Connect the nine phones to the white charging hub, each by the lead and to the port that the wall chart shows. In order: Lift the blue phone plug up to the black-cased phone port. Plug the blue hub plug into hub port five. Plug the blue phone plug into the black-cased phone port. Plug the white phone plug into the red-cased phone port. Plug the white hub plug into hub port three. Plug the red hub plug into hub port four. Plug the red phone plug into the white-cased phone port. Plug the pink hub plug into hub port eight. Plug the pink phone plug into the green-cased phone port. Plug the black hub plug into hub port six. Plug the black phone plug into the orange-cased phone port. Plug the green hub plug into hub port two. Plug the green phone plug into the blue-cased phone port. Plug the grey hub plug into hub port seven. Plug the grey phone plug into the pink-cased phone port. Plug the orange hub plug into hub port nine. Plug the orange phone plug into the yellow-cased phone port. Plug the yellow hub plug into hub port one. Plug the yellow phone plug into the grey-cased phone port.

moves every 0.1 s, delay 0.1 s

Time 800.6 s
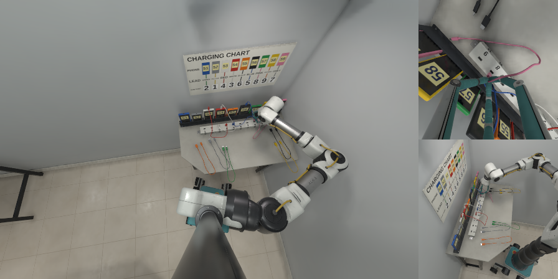C569 R585750388496596526413510452000t500495700i505504701m498503700e631670288

hold
hold
hold
hold
hold
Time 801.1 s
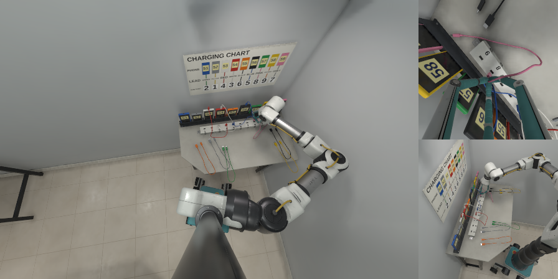C569 R585750388495596526415510448000t500495700i505504701m498503700e632670288

hold
hold
hold
hold
hold
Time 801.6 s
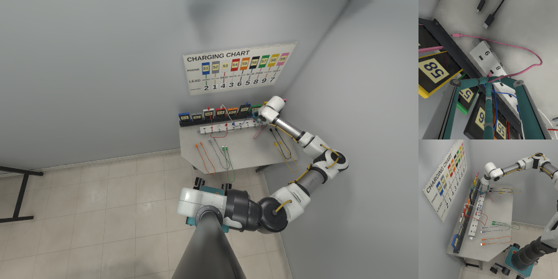C569 R585750388495596526415510448000t500495700i505504701m498503700e632670288

hold
R499498499499497500500
R500498499498495499500
R501498500497492499500
R501499500497490499500
